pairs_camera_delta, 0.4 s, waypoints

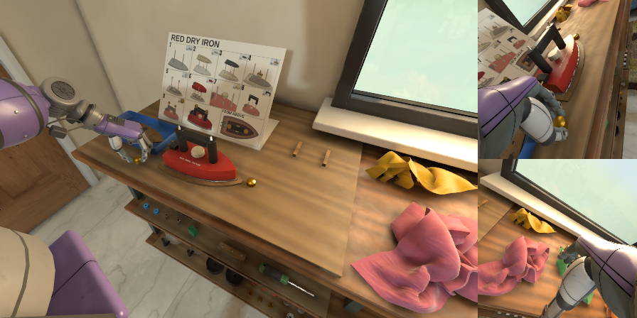R 382 143 201, 0 73 68, 65 -52 55, 96, tips 15 -12 123, 21 106 124, 4 106 125, -13 107 122. L -291 -4 610, 0 73 68, -95 22 -23, 17, tips 15 -30 124, 24 -61 125, 6 -62 125, -10 -41 61. Base. Head 41 43. Camera 459, 0 -73 -68

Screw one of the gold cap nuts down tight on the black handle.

R: position x=+0 y=+0 z=+0 | L: position x=+40 y=-61 z=-48 rotation rx=+0.1 ry=-7.3 rz=-6.7 grip=-15 thumb thumb_x=+1 thumb_y=-17 thumb_z=-5 index index_x=-1 index_y=+8 index_z=-2 middle middle_x=-1 middle_y=+8 middle_z=-3 ring ring_x=+0 ring_y=-1 ring_z=-5 | base forward=+0 left=+0 turn_left=+0.0 | head pan=-0.1 tilt=+0.0
